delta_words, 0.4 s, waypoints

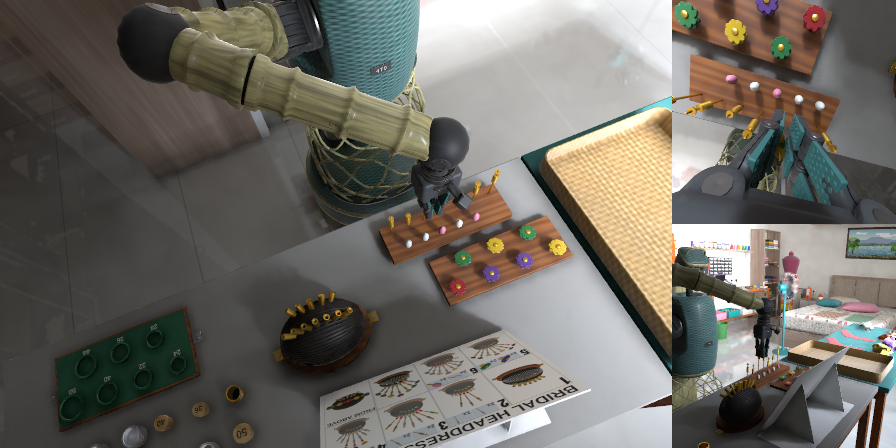R 88 857 442, -2 100 4, -94 -1 -35, 11. Base. Camera 1001, -12 90 43, 99 13 0

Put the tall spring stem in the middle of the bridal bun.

R right 5 up 52 near 12 tipaway 0 close 10 B500500500
